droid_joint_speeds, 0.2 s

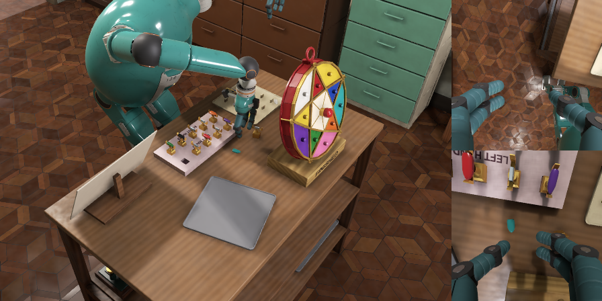R joints 144 65 -119 98 -63 68 136, 539 -193 83, 0 1 -100, -5 100 1, 35, tips 0 -31 146, 12 21 147, -12 20 147. L joints 110 115 -57 121 -62 102 -50, 362 379 211, 1 -1 -100, 1 -100 1, 60, tips 0 39 145, 12 -38 146, -12 -38 146. Torso joints 367. Base. Camera 1063 -1255 1090, -35 64 -68, 87 50 2

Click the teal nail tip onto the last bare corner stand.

[-0.02, -0.10, 0.03, -0.05, 0.02, -0.01, 0.03, 0.83, 0.000, 0.020, 0.000, 0.000, -0.012, 0.000, 0.000, -0.008, 0.000, 0.00, 0.00, 0.00, 0.00, 0.00, 0.00, 0.00, 0.52, 0.000, 0.000, 0.000, 0.000, 0.000, 0.000, 0.000, 0.000, 0.000, 0.000, 0.000, 0.000, 0.00]
